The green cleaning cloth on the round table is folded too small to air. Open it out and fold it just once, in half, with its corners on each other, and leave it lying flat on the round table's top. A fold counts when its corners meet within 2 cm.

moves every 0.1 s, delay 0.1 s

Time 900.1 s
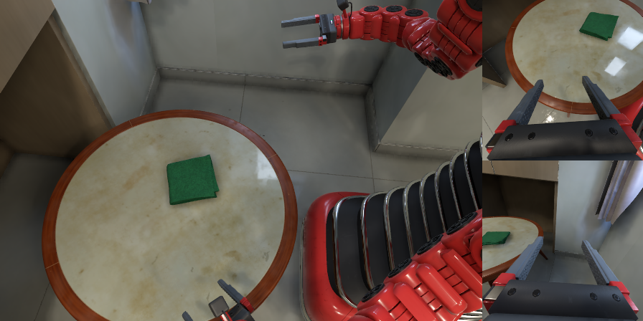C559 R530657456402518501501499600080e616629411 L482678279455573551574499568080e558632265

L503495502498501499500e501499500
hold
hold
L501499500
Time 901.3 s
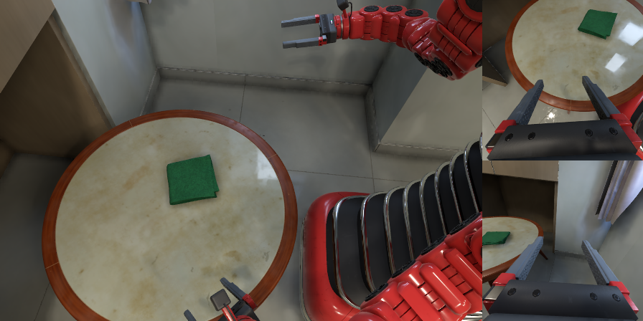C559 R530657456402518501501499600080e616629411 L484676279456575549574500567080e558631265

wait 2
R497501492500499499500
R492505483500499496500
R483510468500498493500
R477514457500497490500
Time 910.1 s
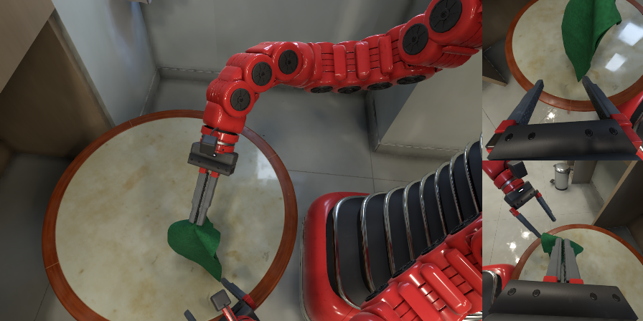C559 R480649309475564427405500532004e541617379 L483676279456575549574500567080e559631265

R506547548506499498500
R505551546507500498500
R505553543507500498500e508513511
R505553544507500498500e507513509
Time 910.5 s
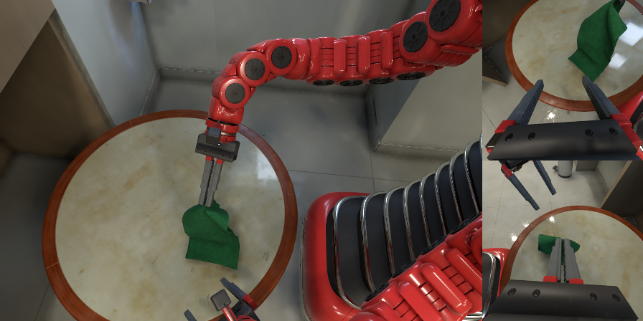C559 R482667327478570431405501531004e545621388 L484676279456575549574500567080e559631265

R506552544507500498500
R506552545506500499500
R506550545506501499500
R506548546506501499500
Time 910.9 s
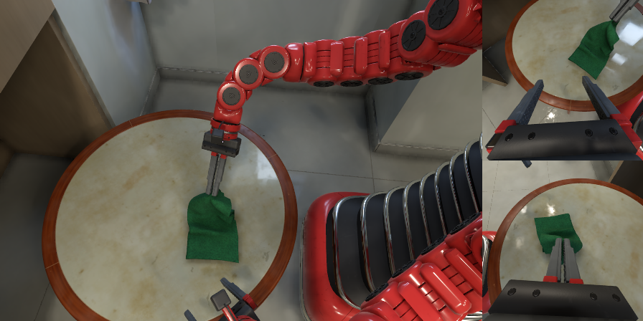C559 R483686343480574436405501530004e546625391 L484676279456575549574500567080e559631265

R506545547
R504539545504500500500
R503532540503500500500
R503522530
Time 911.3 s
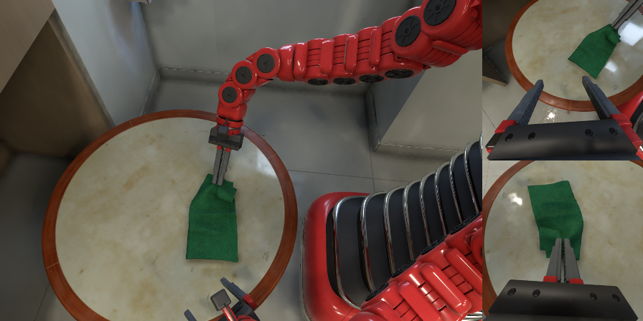C559 R485701358480576438405500531004e543626394 L484676279456575549574500567080e559631265

R502512520503500500514
R502505510502500500500
R502502504501500500532
hold
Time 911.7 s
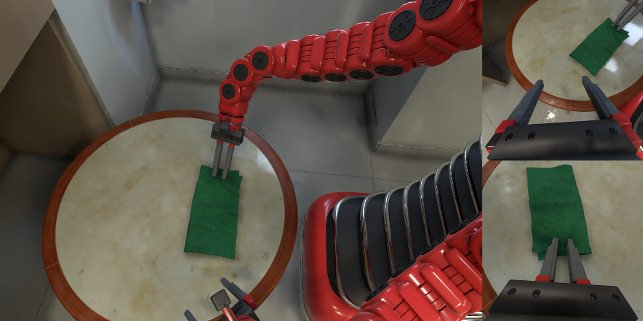C559 R486704363480577440405500531031e541625395 L484676279456575549574500567080e559631265

R500498500
R502494502501503500500
R505489501501507500500
R511484501501513499500
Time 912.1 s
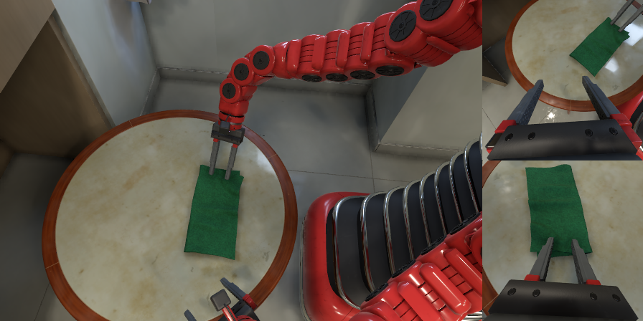C559 R486703364479578440405500532036e541625395 L483676279456575549574500567080e559631265

R514479500500518500500 L501499501500500500460
R517480500500521500500 L503501505500498500460
R518483499499522501500 L506504510499497500460
R518487499499522500500 L511509519499494499460
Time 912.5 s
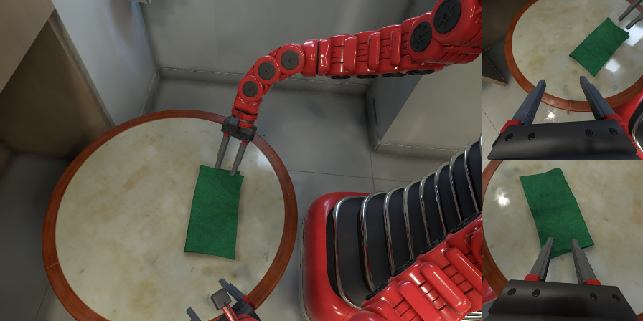C559 R491697364467579449416499554036e562628400 L484677280455575549573500568056e560631267

R517490500498523500500e544502503 L515513527499492499464
R516492500499523500500e540501500 L518516533499490499500
R516493500499523501500 L519517535499489499500
R516494500499522501500 L520517535498489499500
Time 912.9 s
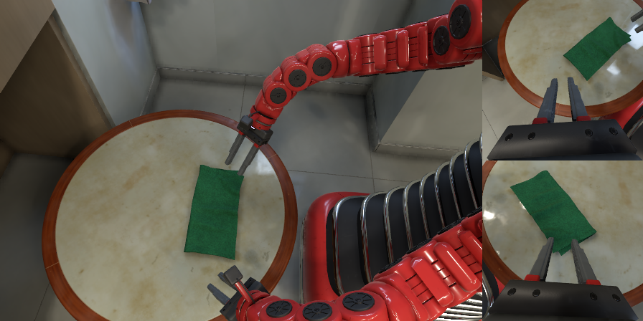C559 R496694364456579458431500572036e573628401 L489681289453576544567499574020e566633275

R516495500499522501484 L519517534498489499500
R516497500499523500500 L519517535499490499500
R515496500499523500500 L519518534499490498500
R514498501499522500500 L519516532499490499500e527498531
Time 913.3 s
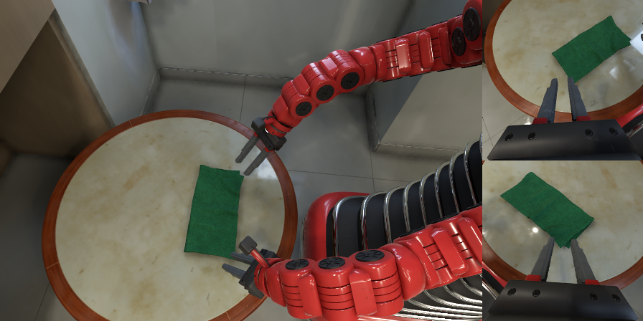C559 R503693364446580473455500589020e587630396 L496688303449578535556500583020e579634291

R512497501499519500500 L518515530499491499500e525497528
R510499501500515500500 L514511523499493499500e520496522
R508500501500510500500 L510508516500495499500
R504499500500505500500 L504503508
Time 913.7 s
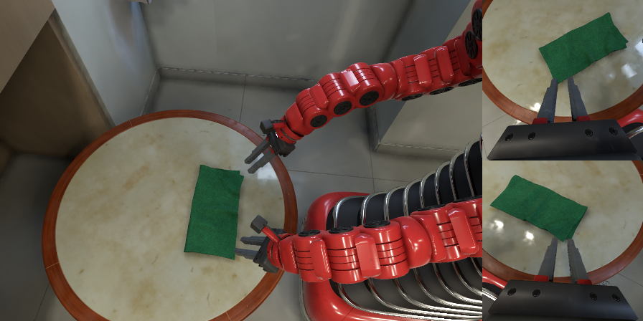C559 R506693365442579483473500596020e594632388 L501693311447579530549500587020e585633298

R501499500
hold
hold
hold
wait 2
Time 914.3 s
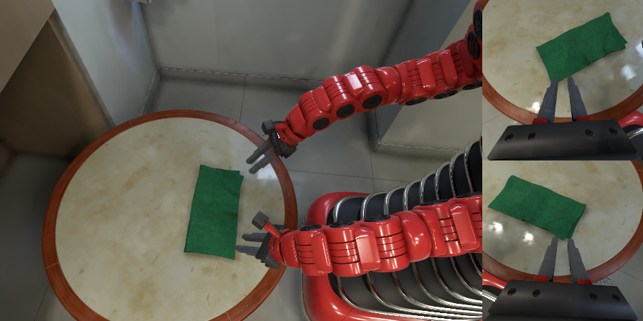C559 R507693365441579485475500597020e596633385 L501693312447580529548499588020e586633301

R496503497 L497502501
R491507494 L492507502500499501500
R483514489500500501500 L486515504
R480520487 L482520505500498501500
R480525486500500501500 L484525505
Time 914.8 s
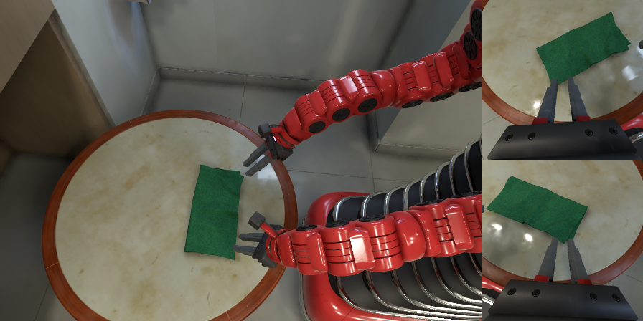C559 R503696362441579485475500597020e591636382 L498697313446579529547500588020e582635301

R481524487 L486524504
R488520491 L491520503500499501500
R495514495500500500493 L495514502500499501493
R499507497 L501508503
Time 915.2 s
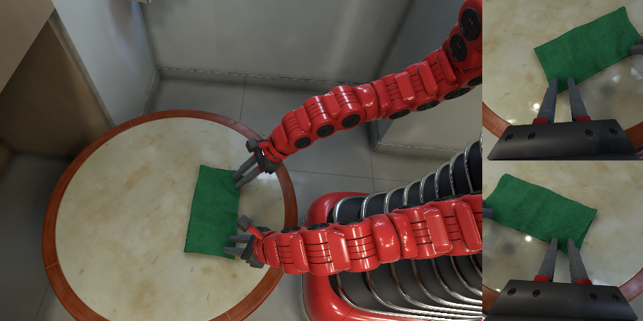C559 R497705358440579484475500597020e585639378 L492705315445579528546500589020e578637301

R501504497500500500490 L503504504500500499491
R501504495500500499493 L505504506
R502503495500500499495e498500503 L505504506501500499495
Re497500505
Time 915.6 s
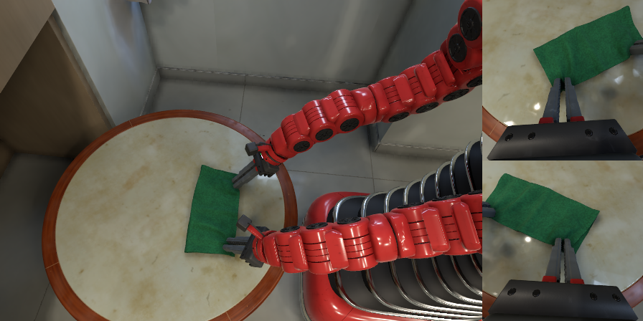C559 R497705357439578485475500597004e585639378 L493705315444578527545501589003e578637302

hold
R501504499 L503504502500501498500
hold
hold
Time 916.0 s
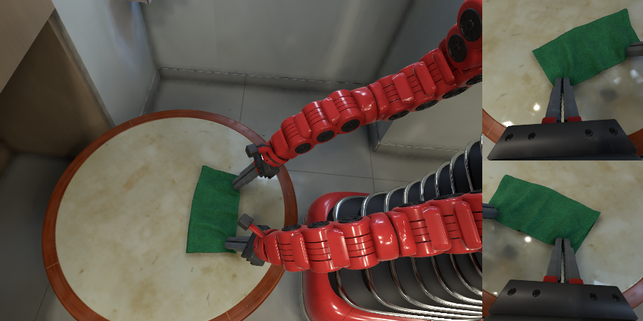C559 R497705357439578485475500597004e585639379 L493705316444578528545501589003e579637302

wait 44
R501502500 L502503502
R498497500 L500498502
R495490500 L497491502
R491483501 L493484502e493495501
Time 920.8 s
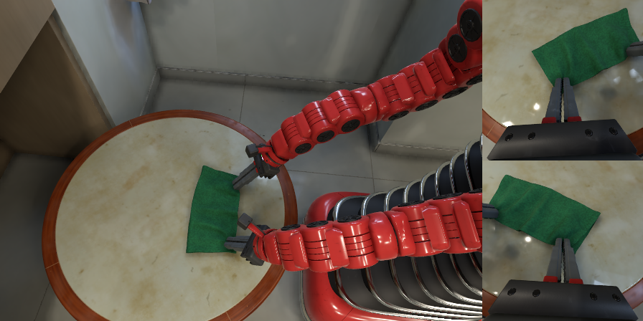C559 R497705356440578485475500597003e585639379 L493705316444578528545500589003e578637302

R490479501 L491479501
R493484501 L494484501
R497491500
hold
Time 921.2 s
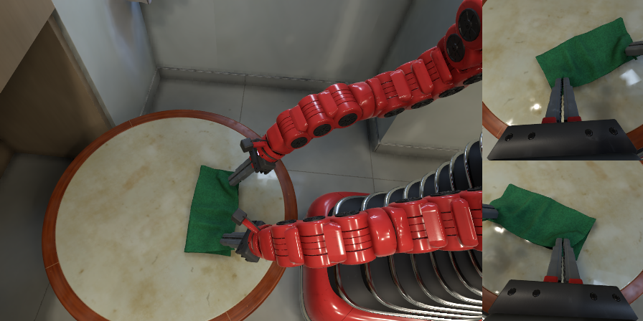C559 R494699357440579485475500597003e582637380 L490699317445579528545500589003e576635303

L500499500
hold
R499498500 L499498500
R492494501500500501500 L492494501500500501500
R483488502500499502500 L483488502501500502500
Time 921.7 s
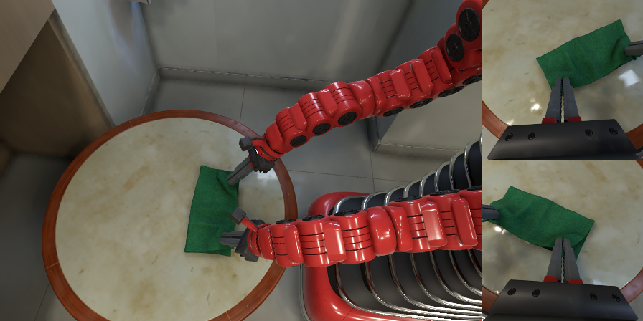C559 R493698357440579485475500597003e582637380 L490699317445579528545500589003e576635303

R467478504499499503500 L467478504502500503500
R455469506499499504500 L454469505502500504500
R446463507499499505500 L444462506502500505500
R443461507499499506500 L443461507503501505500e453488498
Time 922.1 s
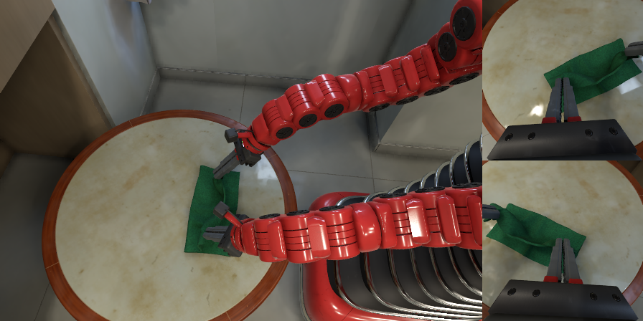C559 R482691358438576483474500597003e575635382 L478691318442576529545500589003e569633304

R444461508499499506500e453480513 L442459507503501506500e452487495
R443460508498499506500 L443460507503501505500e452486494
R444459508499499506500 L442458507503500506500
R443458508499499506500 L443458507504500506500
